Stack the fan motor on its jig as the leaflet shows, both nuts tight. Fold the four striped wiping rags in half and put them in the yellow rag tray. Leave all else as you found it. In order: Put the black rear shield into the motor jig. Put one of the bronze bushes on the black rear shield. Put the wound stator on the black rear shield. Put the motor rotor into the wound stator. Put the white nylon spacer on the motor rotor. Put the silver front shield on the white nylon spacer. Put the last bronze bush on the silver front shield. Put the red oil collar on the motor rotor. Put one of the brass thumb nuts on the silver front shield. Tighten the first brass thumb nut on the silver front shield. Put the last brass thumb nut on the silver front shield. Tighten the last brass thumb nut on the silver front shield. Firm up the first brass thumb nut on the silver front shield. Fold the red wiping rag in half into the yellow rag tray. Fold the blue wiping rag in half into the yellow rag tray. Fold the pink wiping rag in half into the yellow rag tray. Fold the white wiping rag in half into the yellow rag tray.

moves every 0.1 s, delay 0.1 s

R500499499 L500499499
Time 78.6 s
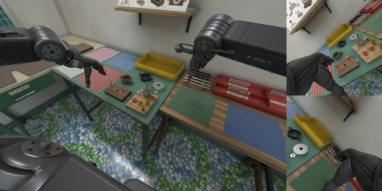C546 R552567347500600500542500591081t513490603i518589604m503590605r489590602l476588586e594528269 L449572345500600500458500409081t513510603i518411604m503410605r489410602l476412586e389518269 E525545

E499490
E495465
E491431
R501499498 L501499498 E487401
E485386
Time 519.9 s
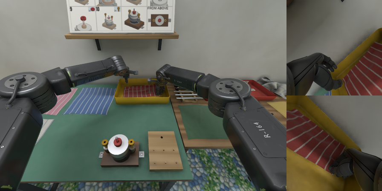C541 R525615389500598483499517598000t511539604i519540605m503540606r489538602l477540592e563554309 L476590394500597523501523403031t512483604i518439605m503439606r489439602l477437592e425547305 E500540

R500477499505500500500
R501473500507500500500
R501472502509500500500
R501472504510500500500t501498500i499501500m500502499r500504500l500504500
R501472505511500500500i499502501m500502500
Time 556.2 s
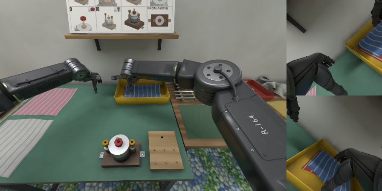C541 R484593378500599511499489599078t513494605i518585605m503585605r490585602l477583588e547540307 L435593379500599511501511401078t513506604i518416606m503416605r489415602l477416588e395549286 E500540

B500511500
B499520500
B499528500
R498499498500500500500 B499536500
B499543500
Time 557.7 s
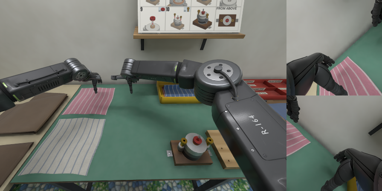C541 R484593378500599511499489599078t513494605i518585605m503585605r490585602l477583588e551540307 L435593379500599511501511401078t513506604i518416606m503416605r489415602l477416588e398549286 E500540

L501498498 B499558500
R502499499 B499553499
B499548499
B499542500
B499534500
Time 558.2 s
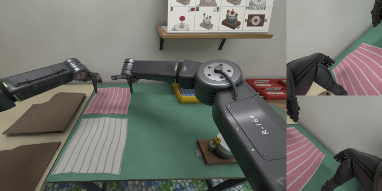C541 R485593378500599511499489599078t513494605i518585605m503585605r490585602l477583588e550540307 L435593379500599511501511401078t513506604i518416606m503416605r489415602l477416588e397549286 E500540

B499526500
B499518500
B500510500
hold
hold
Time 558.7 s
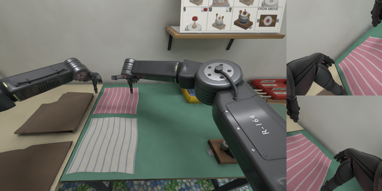C541 R485592378500599511499489599078t513494605i518585605m503585605r490585602l477583588e549540307 L435592379500599511501511401078t513506604i518416606m503416605r489415602l477416588e396549286 E500540

hold
hold
hold
R501504500499500500500 L501504500499500500500
R502510501498500500500 L502510501498500500500
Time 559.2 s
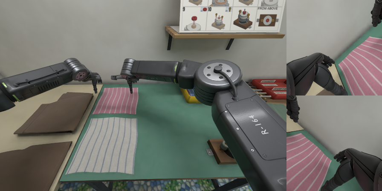C541 R484593378500599511499489599078t513494605i518585605m503585605r490585602l477583588e548540307 L435593379500599511501511401078t513506604i518416606m503416605r489415602l477416588e395549286 E500540

R503518503496500500500 L503518502496500500500
R503524504495500500500 L503524503494500500500
R503528504494500500500 L503528503494500500500
R503529503495499500500 L503529503495500500500
R503530502496500500500e495529502 L503530502496499500500
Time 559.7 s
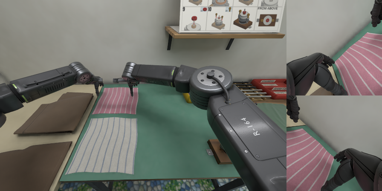C541 R485600380500600505499495600078t513494605i518585605m503585605r490585602l477583588e546545308 L435600380500600505501505400078t513506604i518416606m503416605r489415602l477416588e397552288 E500540

R502529500e497530502 L502529501
R501525499499500500500e499529501 L502525500
R501520499e499523501 L501520499
R501515499 L501515498
R501512499 L501512499
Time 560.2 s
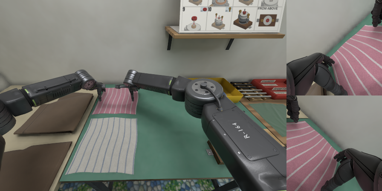C541 R485611380500600502498498600078t513494605i518585605m503585605r490585602l477583588e545554309 L436611380500600502502502400078t513506604i518416606m503416605r489415602l477416588e399556290 E500540

R501511499 L501510499
R501510499 L501510499
R501510499e498513499 L501509499
R501509498e499513499 L501508499
Re500513499 L501506499
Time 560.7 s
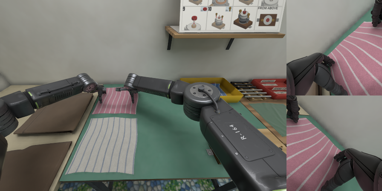C541 R485615380500600502498498600078t513494605i518585605m503585605r490585602l477583588e545558309 L436615380500600502502502400078t513506604i518416606m503416605r489415602l477416588e399558291 E500540

R502503499
hold
hold
hold
Rt499502500i500497500m500497500r500497500l500497501 Lt500497500i500502500m500503500r500502500l500502501
Rt499508500i500492500m500491500r500491500l500493503 Lt500492500i500507500m500509500r500508500l500507503
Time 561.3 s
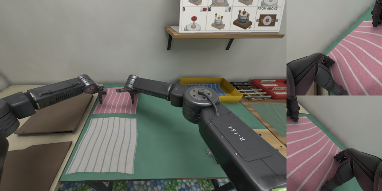C541 R485616380500600502498498600078t513494605i518585605m503585605r490585602l477583588e545561309 L436616381500600502502502400078t512506604i518416606m503416605r489415602l477416588e400559291 E500540

Rt500512500i500488500m500488500r500488500l500489503 Lt500488500i500511499m500513500r500511500l500510504
Rt500512500i500489500m500488500r500488500l499494502 Lt500487500i500510499m500513500r500511500l500510503
Rt500512500i500496500m500495500r500495500l499495500 Lt500493501i500501500m500503501r500505500l500506501
Rt500506500i500496500m500495500r500496500l499499499 Lt501491500i500501500m500502500r500506500l500504500
Rt500506500i500497500m500496500l500501499 Lt501486500i500505500m500503500r500505500l500503500
